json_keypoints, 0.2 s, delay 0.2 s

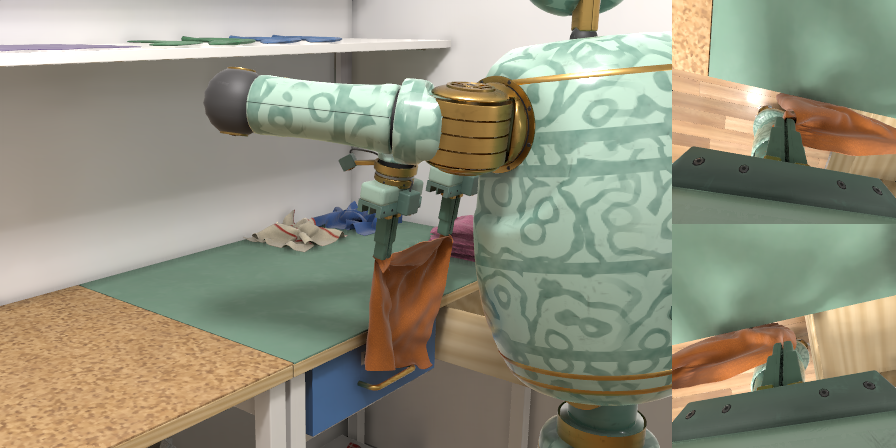R 387 -64 947, 17 3 -98, 19 -98 0, 2. L 346 128 946, 15 4 -99, 18 -98 -1, 2. Base. Camera -603 995 1312, 75 -61 -24, -63 -78 0
{"right": {"points": [366.5, -68.1, 1065.2, 384.9, -53.7, 947.0, 389.1, -75.1, 947.1]}, "left": {"points": [328.1, 123.2, 1064.5, 348.1, 116.7, 945.9, 344.1, 138.4, 946.1]}, "base": [0.0, 0.0, 0.000]}

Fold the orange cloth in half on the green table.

{"right": {"points": [399.4, -62.0, 1038.6, 419.3, -48.6, 920.6, 423.1, -68.3, 920.7]}, "left": {"points": [360.2, 130.1, 1038.0, 381.6, 124.7, 919.6, 378.0, 144.4, 919.8]}, "base": [0.1, 0.1, 0.000]}
